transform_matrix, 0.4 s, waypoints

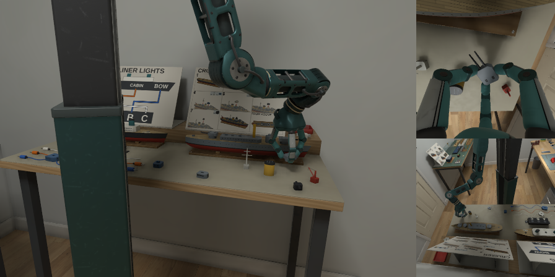R 434 102 55, 13 4 -99, 61 -79 5, 33, tips 0 -24 151, 22 13 152, -21 12 152. Base. Camera -54 -598 322, 28 92 -26, 96 -29 2
matrix: 0.785 0.606 0.130 0.434 0.607 -0.794 0.035 0.102 0.124 0.051 -0.991 0.055; gripper: 0.033; thumb: 0.000 -0.024 0.151; index: 0.022 0.013 0.152; middle: -0.021 0.012 0.152
base: 0.000 0.000 0.000

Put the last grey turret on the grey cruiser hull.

matrix: 0.331 0.893 0.305 0.434 0.920 -0.377 0.105 0.124 0.209 0.246 -0.946 0.071; gripper: 0.018; thumb: 0.000 -0.012 0.146; index: 0.004 0.002 0.143; middle: -0.003 0.002 0.142
